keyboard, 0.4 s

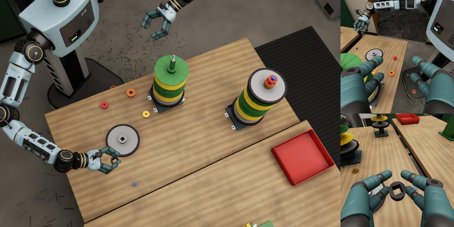R -117 1391 326, 84 51 17, 20 0 -98, 15, tips 19 -17 129, 19 14 128, -19 23 131, -19 -23 131. L 13 1209 855, -67 50 -55, -64 0 77, 52, tips 19 34 131, 19 -34 131, -19 -34 131, -19 34 131. Base. Camera 1589, 8 93 36, 100 -8 0

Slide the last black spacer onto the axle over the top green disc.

R> d36 r52 w66 k1 q5 x1
